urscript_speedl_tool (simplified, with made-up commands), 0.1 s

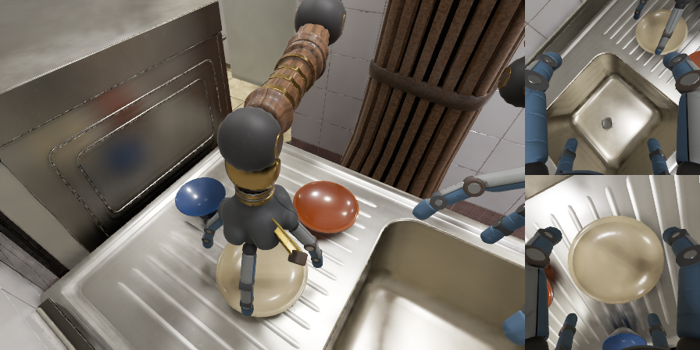R -25 517 285, 0 100 0, -98 0 21, 195, tips 0 -110 179, 109 0 179, 0 110 179, -110 0 179. L 283 352 162, -50 84 -20, -71 -26 66, 195, tips 0 110 179, 110 0 179, 0 -110 179, -110 0 179. Camera 593, -3 73 69, 100 4 0

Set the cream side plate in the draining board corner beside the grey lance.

right: speedl(in_tool([0.023, -0.005, 0.039, 0.00, 0.00, 0.00]), a=5)
right: rq_move(0)
right: set_thumb([0.000, 0.000, 0.000])
right: set_index([0.000, 0.000, 0.000])
right: set_middle([0.000, 0.000, 0.000])
right: set_ring([0.000, 0.000, 0.000])
left: speedl(in_tool([0.000, 0.000, 0.000, 0.00, 0.00, 0.00]), a=5)
left: rq_move(0)
left: set_thumb([0.000, 0.000, 0.000])
left: set_index([0.000, 0.000, 0.000])
left: set_middle([0.000, 0.000, 0.000])
left: set_ring([0.000, 0.000, 0.000])
